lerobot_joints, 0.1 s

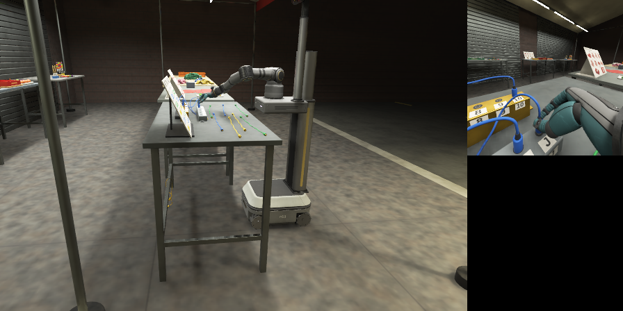R joints 144 -84 112 112 164 48 -44, 577 -184 887, 67 24 -70, 47 -87 15, 0, tips 15 31 104, 14 48 105, 5 37 58. Torso joints 578. Base. Camera 682 2098 1203, -15 -94 -31, -99 15 2
{"j1.pos": 144.4, "j2.pos": -84.0, "j3.pos": 111.9, "j4.pos": 111.6, "j5.pos": 164.2, "j6.pos": 47.8, "j7.pos": -43.9, "grip.pos": 0, "thumb_x.pos": 15.5, "thumb_y.pos": 31.5, "thumb_z.pos": 103.5, "index_x.pos": 13.8, "index_y.pos": 48.1, "index_z.pos": 105.0, "middle_x.pos": 5.2, "middle_y.pos": 36.9, "middle_z.pos": 57.6, "t1.pos": 578.3, "forward.pos": 0.0, "left.pos": 0.0, "turn_left.pos": 0.0}

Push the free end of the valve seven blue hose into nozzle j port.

{"j1.pos": 144.7, "j2.pos": -84.2, "j3.pos": 112.3, "j4.pos": 111.1, "j5.pos": 163.9, "j6.pos": 47.6, "j7.pos": -43.8, "grip.pos": 0, "thumb_x.pos": 13.5, "thumb_y.pos": 39.0, "thumb_z.pos": 101.5, "index_x.pos": 14.8, "index_y.pos": 39.7, "index_z.pos": 101.9, "middle_x.pos": 5.2, "middle_y.pos": 36.9, "middle_z.pos": 56.0, "t1.pos": 578.0, "forward.pos": 0.0, "left.pos": 0.1, "turn_left.pos": 0.0}
